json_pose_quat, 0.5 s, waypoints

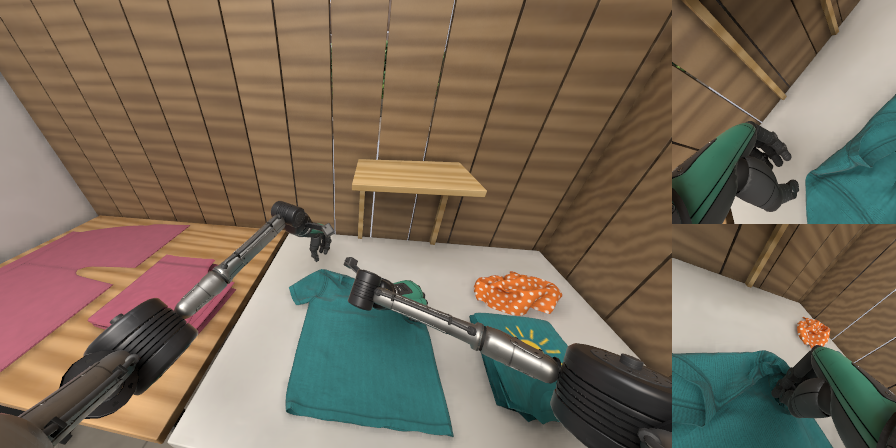R 539 -103 826, 13 -18 -97, 55 -80 22, 0, tips 13 50 122, 22 47 125, 1 51 125, -13 46 122, -27 49 109. L 669 152 879, -1 1 -100, -93 36 1, 26, tips 15 -26 124, 21 -67 125, 4 -67 125, -13 -68 121, -28 -70 109. Base. Camera 136 14 1341, 83 13 -54, 15 -99 -2
{"right": {"position": [0.539, -0.103, 0.826], "rotation": [0.107, 0.949, 0.296, 0.033], "gripper": 0.000, "thumb": [0.013, 0.050, 0.122], "index": [0.022, 0.047, 0.125], "middle": [0.001, 0.051, 0.125], "ring": [-0.013, 0.046, 0.122], "little": [-0.027, 0.049, 0.109]}, "left": {"position": [0.669, 0.152, 0.879], "rotation": [0.000, 0.568, -0.823, -0.006], "gripper": 0.026, "thumb": [0.015, -0.026, 0.124], "index": [0.021, -0.067, 0.125], "middle": [0.004, -0.067, 0.125], "ring": [-0.013, -0.068, 0.121], "little": [-0.028, -0.070, 0.109]}, "base": [0.000, 0.000, 0.000]}

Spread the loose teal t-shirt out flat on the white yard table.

{"right": {"position": [0.551, -0.124, 0.860], "rotation": [0.061, 0.953, 0.297, 0.020], "thumb": [0.020, 0.080, 0.103], "index": [0.018, 0.027, 0.114], "middle": [0.005, 0.040, 0.119], "little": [-0.028, 0.049, 0.109]}, "left": {"middle": [0.004, -0.067, 0.126]}}
